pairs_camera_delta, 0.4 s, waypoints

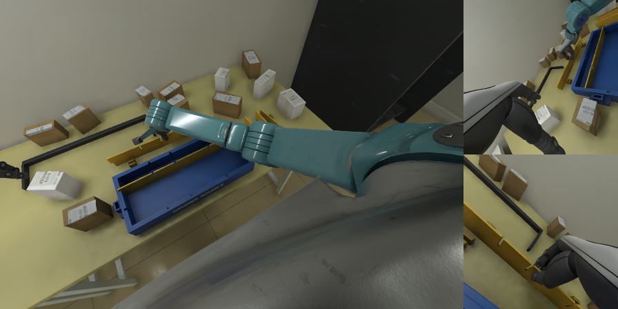R -248 -69 698, 0 53 85, -49 -74 46, 1, tips 15 38 125, 21 53 126, 4 54 125. L -482 97 398, 0 53 85, 2 85 -53, 96, tips 15 12 123, 21 -106 124, 4 -106 125. Base. Head -31 58. Camera 604, 0 -53 -85

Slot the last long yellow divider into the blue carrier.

R: position x=+0 y=-8 z=-13 grip=-1 thumb thumb_x=+1 thumb_y=+12 thumb_z=-4 index index_x=-1 index_y=-7 index_z=-3 middle middle_x=+0 middle_y=-3 middle_z=-2 | L: position x=+0 y=+0 z=+1 | base forward=+0 left=+0 turn_left=+0.0
